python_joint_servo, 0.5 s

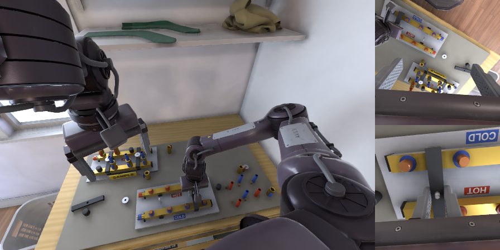R joints 68 59 -103 109 -62 -21 -20, 368 -254 68, 0 0 -100, 40 92 0, 20. L joints 160 2 -123 106 -36 59 -157, 373 -44 477, 0 0 -100, 0 100 0, 110. Torso joints 856. Base. Camera 124 -51 764, 61 -42 -67, -57 -82 0
right.servo_j([1.190, 1.028, -1.802, 1.902, -1.089, -0.365, -0.348])
right.gripper.move(0.020)
left.servo_j([2.797, 0.034, -2.152, 1.849, -0.632, 1.036, -2.745])
left.gripper.move(0.110)
torso.move(0.856)
base.move(0.000, 0.000, 0.000)

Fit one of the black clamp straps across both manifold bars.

right.servo_j([1.178, 1.021, -1.807, 1.888, -1.073, -0.371, -0.357])
right.gripper.move(0.000)
